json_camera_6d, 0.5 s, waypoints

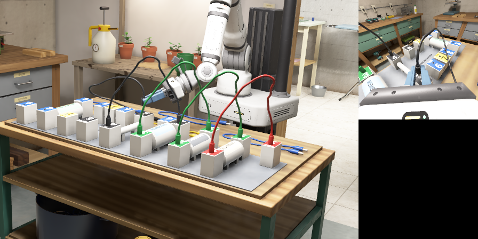R -111 -64 1759, -91 40 -9, -22 -28 93, 13. Base. Camera 1424, 6 -96 -28
{"arm": {"position": [-0.111, -0.064, 1.759], "rotation": [-0.347, -0.873, -0.342, -0.219, -0.280, 0.935], "gripper": 0.013}, "base": [0.000, 0.000, 0.000]}

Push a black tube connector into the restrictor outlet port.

{"arm": {"position": [-0.113, -0.059, 1.760], "rotation": [-0.345, -0.874, -0.342, -0.221, -0.279, 0.935], "gripper": 0.000}, "base": [0.000, 0.000, 0.000]}
